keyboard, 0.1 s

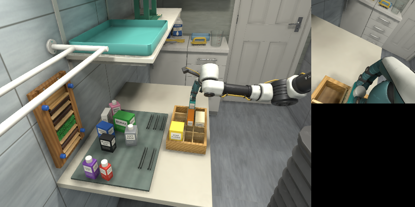R 183 550 932, -23 97 9, 23 -3 97, 16, tips 15 28 124, 24 58 126, 7 59 125, -10 43 56, -22 42 51. Base. Camera 696, -1 54 84, 100 2 0

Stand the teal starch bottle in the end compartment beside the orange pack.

> a1 f7 x15
